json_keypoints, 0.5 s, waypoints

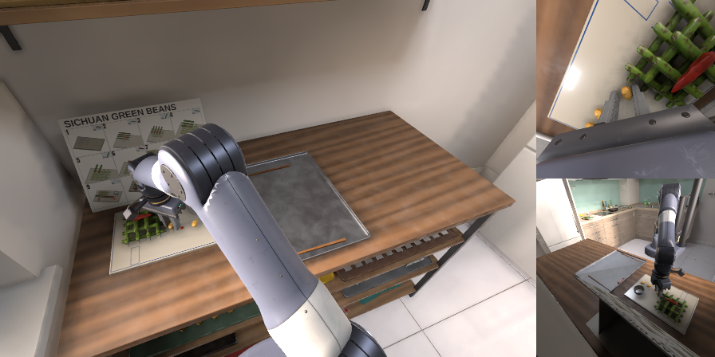R 552 269 27, -1 -1 -100, 59 81 -1, 26. Base. Camera 20 130 674, 68 -22 -70, -30 -95 0
{"arm": {"points": [552.5, 270.1, 146.6, 538.4, 250.8, 26.8, 565.5, 287.7, 26.4]}, "base": [0.0, 0.0, 0.000]}

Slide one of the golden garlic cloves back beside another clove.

{"arm": {"points": [552.2, 270.1, 146.5, 541.6, 255.7, 26.7, 561.3, 282.4, 26.4]}, "base": [0.1, 0.1, 0.000]}
